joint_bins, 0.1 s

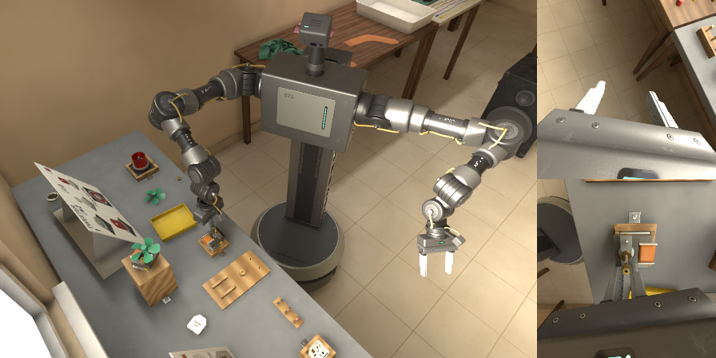R joints 102 23 -122 98 -61 7 -94, 533 -203 91, 0 0 -100, 98 -22 0, 13. L joints -29 100 13 122 -55 -33 -29, 448 573 156, 50 29 -82, 50 -87 0, 73. Torso joints 742. Base. Camera 1200 288 1216, -63 -25 -73, -38 92 1

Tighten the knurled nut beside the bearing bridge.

125 129 133 127 124 126 172 0 127 128 128 128 129 128 128 169 129 128 128 128
